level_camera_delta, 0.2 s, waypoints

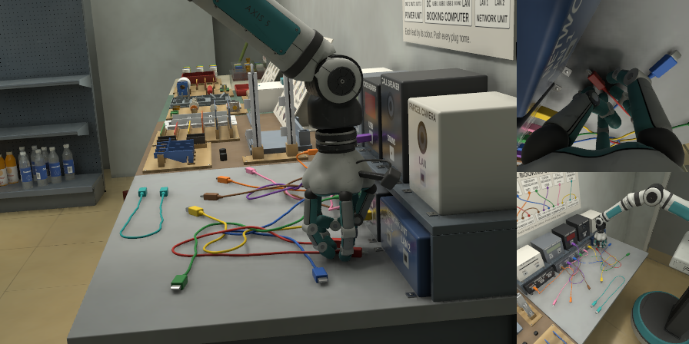R 101 362 1014, 1 100 -1, -98 1 21, 29, tips 0 28 100, 21 -7 147, 12 16 147, -12 16 146, -21 -7 146. Base. Camera 379, -2 23 97, 100 7 0

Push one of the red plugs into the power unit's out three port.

R502500500500500500501t500500501i500500500m500501500r499500501l500500501 B500500500
